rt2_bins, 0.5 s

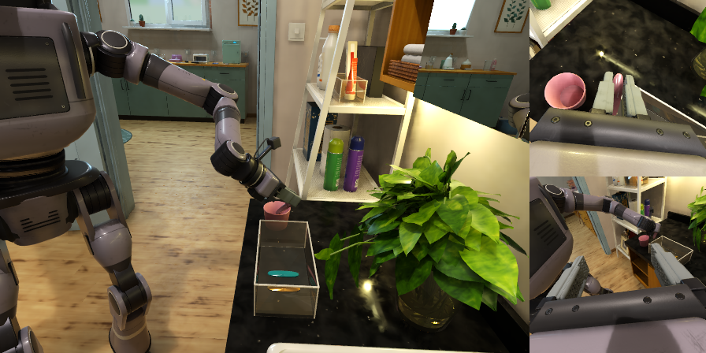R 439 -92 440, -30 93 -21, 95 29 -5, 94. L 491 484 146, 28 74 -62, 93 -37 -1, 17. Camera 917 -22 508, -66 63 -42, 68 73 2

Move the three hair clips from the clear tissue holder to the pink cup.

0 128 128 128 128 128 128 0 99 143 124 140 123 128 237
